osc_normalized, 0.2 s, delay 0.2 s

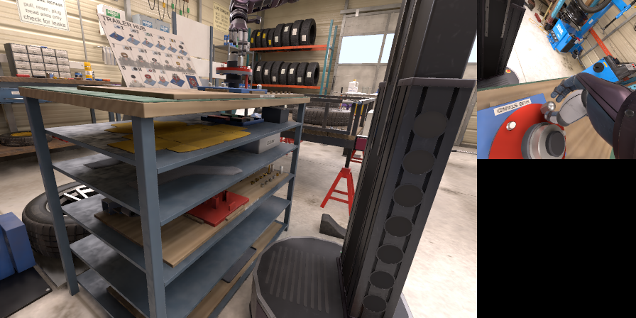R 400 -129 1008, 0 -1 -100, -36 93 0, 27, tips 13 20 105, 20 60 105, 5 59 105, -8 35 54, -18 32 49. Base. Camera 131 707 891, 28 -91 -30, -95 -31 5

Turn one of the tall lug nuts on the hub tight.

[0.001, 0.000, 0.050, 0.000, 0.000, 0.000, 0.25, 0.000, 0.000, 0.000, 0.000, 0.000, 0.000, 0.000, 0.000, 0.000, 0.000, -0.007, 0.003, 0.000, 0.000, 0.000, 0.000, 0.000, 0.000]
